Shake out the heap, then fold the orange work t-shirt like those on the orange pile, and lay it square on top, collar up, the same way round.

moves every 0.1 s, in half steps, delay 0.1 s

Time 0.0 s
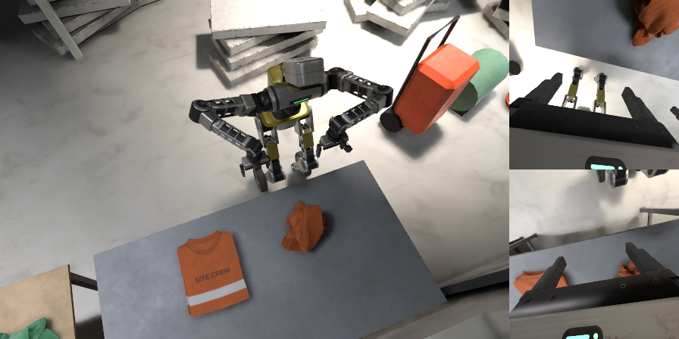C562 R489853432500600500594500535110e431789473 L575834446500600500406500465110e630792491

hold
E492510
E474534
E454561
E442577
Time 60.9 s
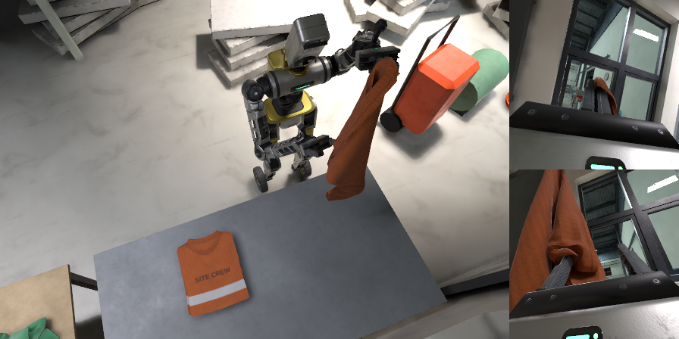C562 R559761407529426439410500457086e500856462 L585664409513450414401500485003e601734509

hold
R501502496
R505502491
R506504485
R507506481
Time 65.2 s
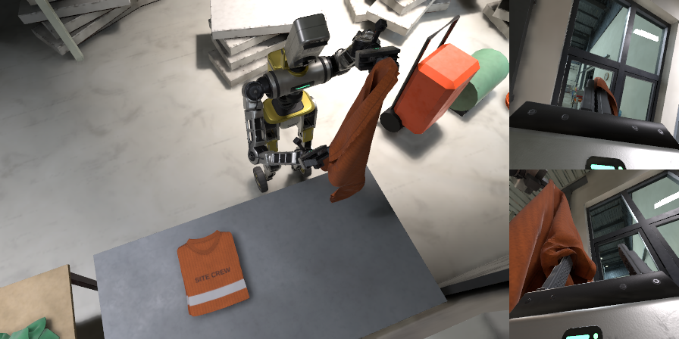C562 R554753396525413458415500448086e493846450 L585664409513450414401500485003e601734509

R494492498496498499500
R498498499
hold
hold
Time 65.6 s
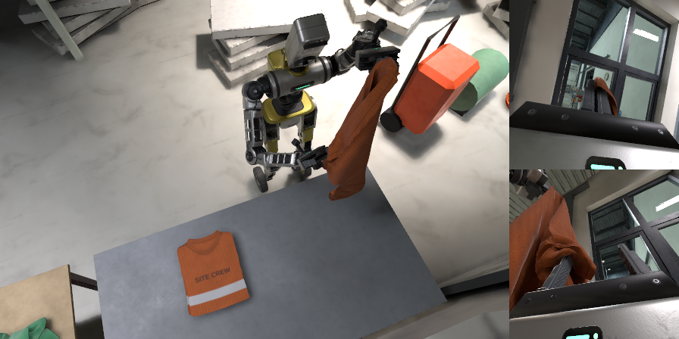C562 R553752396525412461415500447086e490843448 L585663409513450414401500485003e601734509

hold
hold
hold
hold
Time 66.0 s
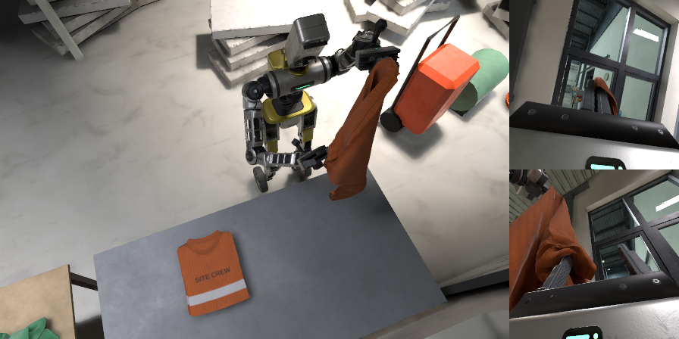C562 R553752396525412460415500447086e490843448 L585663409513450414401500485003e601734509

hold
hold
hold
hold
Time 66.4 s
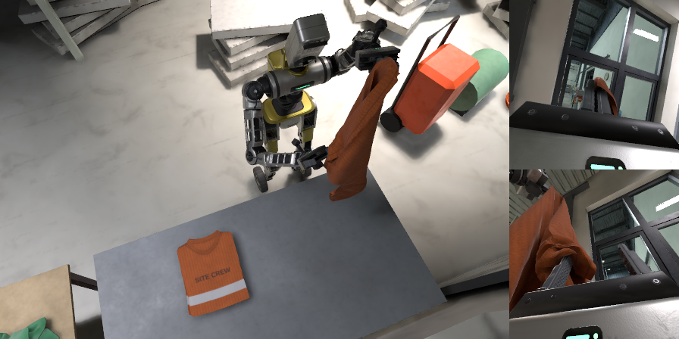C562 R553752396525412460415500447086e490843448 L585664409513450414401500485003e601734509

hold
hold
hold
hold
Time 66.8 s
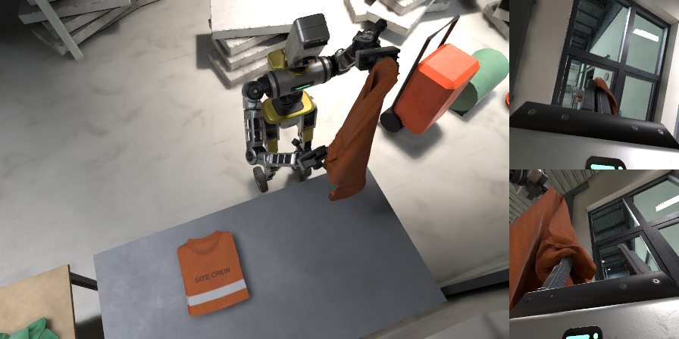C562 R553752396525412460415500447086e490843448 L585664409513450414401500485003e601734509

hold
hold
hold
hold
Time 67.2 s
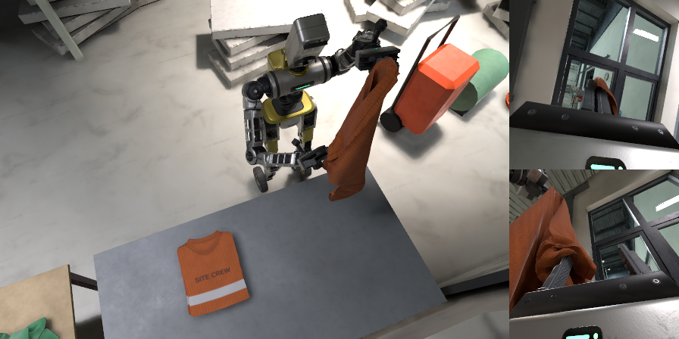C562 R553752396525412460415500447086e490843448 L585664409513450414401500485003e601734509

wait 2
R502502499501494496500
R503502497504488495500
R504504493504484493500
R507504491505478491500
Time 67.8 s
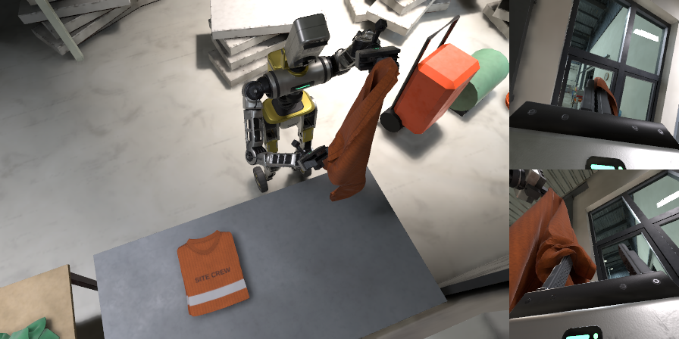C562 R554752395525412461420504440086e490842447 L585663409513450414401500485003e601734509

R507506491507476490500
R506504493507476490500
R508504494507476490500
R508504494507476490500
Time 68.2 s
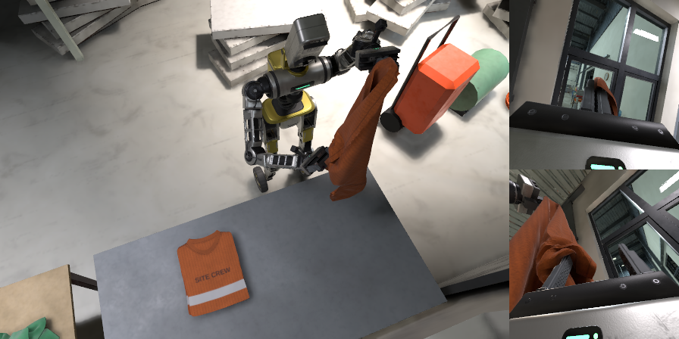C562 R556753393525411461433513427086e489840446 L585663409513450414401500485003e601734509

R508506494507476490500
R507506496507476490500
R509504496507476490500
R509504496507476490500
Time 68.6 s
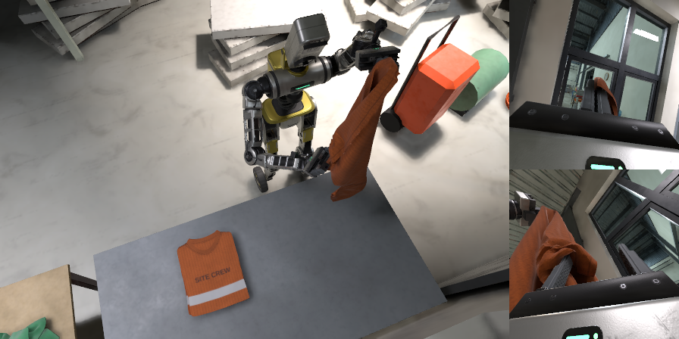C562 R557755392525412461449522417086e489839445 L585663409513450414401500485003e601734509

R509504496507476490500
R509504496507478490500
R509504496507482491500
R507502498504486493500
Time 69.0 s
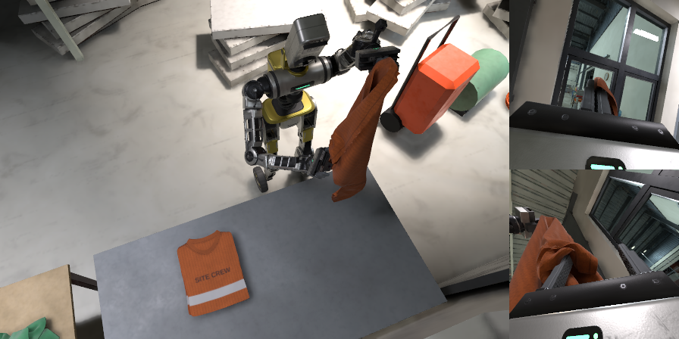C562 R560756391525412460465530411086e490838444 L585664409513450414401500485003e601734509

hold
R500500500500498500500
hold
hold
